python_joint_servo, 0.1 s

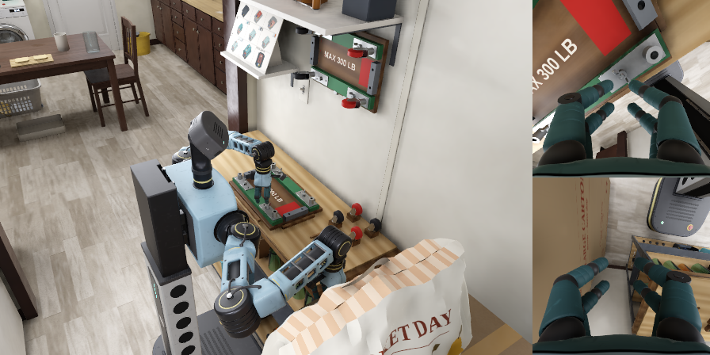R joints 82 126 -63 133 -72 101 90, 232 -451 162, 1 0 -100, -16 99 0, 33, tips 19 -25 131, 19 25 131, -19 25 131, -19 -25 131. L joints 81 45 -73 129 -88 102 -45, 345 120 105, 0 0 -100, -62 -79 0, 19, tips 18 17 131, 19 -18 131, -19 -18 131, -19 17 131. Torso joints 594. Base. Camera -330 -1045 1129, 42 71 -57, 86 -51 1
right.servo_j([1.425, 2.204, -1.101, 2.319, -1.265, 1.757, 1.579])
right.gripper.move(0.033)
right.move_thumb(0.019, -0.025, 0.131)
right.move_index(0.019, 0.025, 0.131)
right.move_middle(-0.019, 0.025, 0.131)
right.move_ring(-0.019, -0.025, 0.131)
left.servo_j([1.419, 0.794, -1.268, 2.259, -1.532, 1.787, -0.781])
left.gripper.move(0.019)
left.move_thumb(0.018, 0.017, 0.131)
left.move_index(0.019, -0.018, 0.131)
left.move_middle(-0.019, -0.018, 0.131)
left.move_ring(-0.019, 0.017, 0.131)
torso.move(0.594)
base.move(0.000, 0.000, 0.000)

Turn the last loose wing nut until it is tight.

left.servo_j([1.402, 0.781, -1.290, 2.264, -1.561, 1.771, -0.584])
left.move_thumb(0.019, 0.017, 0.131)
